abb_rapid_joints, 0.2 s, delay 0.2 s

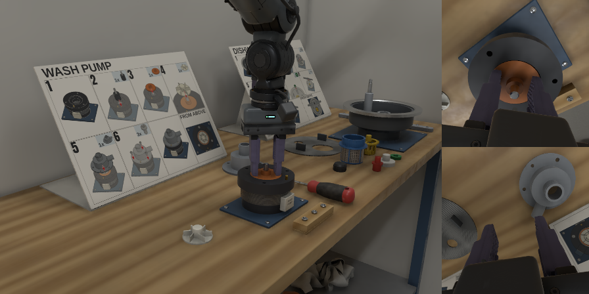R joints 104 21 -126 82 -61 17 -6, 562 -172 151, 0 0 -100, 39 92 0, 46. L joints 89 13 -113 98 -67 -4 128, 422 38 82, 0 0 -100, -72 -69 0, 34. Torso joints 586. Base. Camera -4 689 374, 61 -73 -31, -77 -64 0
T_ROB_R: MoveAbsJ [103.8,20.9,-126.2,81.7,-60.7,17.0,-6.0], vmax, fine, tool0;
T_ROB_R: g_MoveTo 45.6;
T_ROB_L: MoveAbsJ [89.4,13.0,-113.5,97.8,-66.7,-3.7,128.0], vmax, fine, tool0;
T_ROB_L: g_MoveTo 33.7;
Set_torso [585.7];
Set_base [0.0,0.0,0.0];

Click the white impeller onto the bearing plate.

T_ROB_R: MoveAbsJ [104.0,20.9,-126.1,81.9,-60.9,17.1,-5.9], vmax, fine, tool0;
T_ROB_L: MoveAbsJ [92.9,14.5,-111.8,101.0,-68.9,-1.2,129.6], vmax, fine, tool0;
T_ROB_L: g_MoveTo 33.8;
Set_torso [583.4];
Set_base [-0.1,0.3,0.0];
